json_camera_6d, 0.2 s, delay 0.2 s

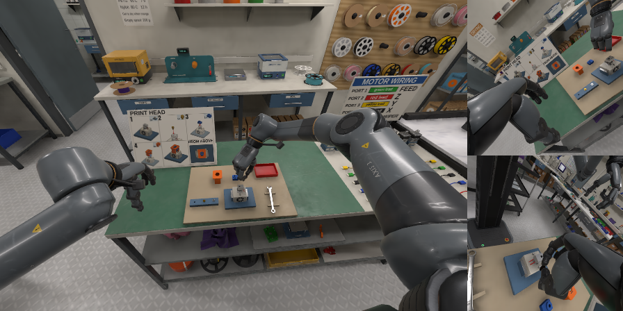R 46 87 724, 0 75 66, -75 44 -50, 0, tips 17 34 108, 25 54 109, 6 45 64, -14 42 57. L -249 105 493, 0 75 66, 7 66 -75, 69, tips 17 -4 124, 27 -89 125, 6 -90 125, -13 -40 66. Camera 667, 0 -75 -66
{"right": {"position": [0.046, 0.087, 0.724], "rotation": [0.665, 0.490, -0.563, -0.746, 0.440, -0.499], "gripper": 0.000, "thumb": [0.017, 0.034, 0.108], "index": [0.025, 0.054, 0.109], "middle": [0.006, 0.045, 0.064], "ring": [-0.014, 0.042, 0.057]}, "left": {"position": [-0.249, 0.105, 0.493], "rotation": [0.998, -0.044, 0.052, 0.068, 0.658, -0.750], "gripper": 0.069, "thumb": [0.017, -0.004, 0.124], "index": [0.027, -0.089, 0.125], "middle": [0.006, -0.090, 0.125], "ring": [-0.013, -0.040, 0.066]}}

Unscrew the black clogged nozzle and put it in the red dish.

{"right": {"position": [0.084, 0.062, 0.764], "rotation": [0.236, 0.641, -0.730, -0.972, 0.156, -0.177], "gripper": 0.000, "thumb": [0.020, 0.041, 0.104], "index": [0.024, 0.048, 0.105], "middle": [0.006, 0.045, 0.064], "ring": [-0.013, 0.042, 0.057]}, "left": {"position": [-0.250, 0.105, 0.493], "rotation": [0.998, -0.044, 0.052, 0.068, 0.658, -0.750], "gripper": 0.069, "thumb": [0.017, -0.004, 0.124], "index": [0.028, -0.089, 0.125], "middle": [0.006, -0.090, 0.125], "ring": [-0.013, -0.040, 0.066]}}
